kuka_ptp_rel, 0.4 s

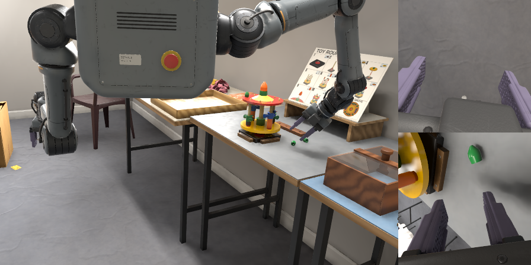R joints 146 62 132 97 35 32 -21, 330 -550 876, 42 49 -77, -42 -65 -64, 45. L joints 7 4 23 93 4 -87 -28, 479 454 754, 21 11 -97, 1 -99 -11, 94. Torso joints 409. Base. Camera -931 -58 1300, 94 -8 -32, -7 -100 4

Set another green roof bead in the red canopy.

R: PTP_REL {A1 -7.94, A2 -8.39, A3 7.25, A4 -1.63, A5 -6.54, A6 -2.19, A7 -6.38}
R: GRIP(42.3)
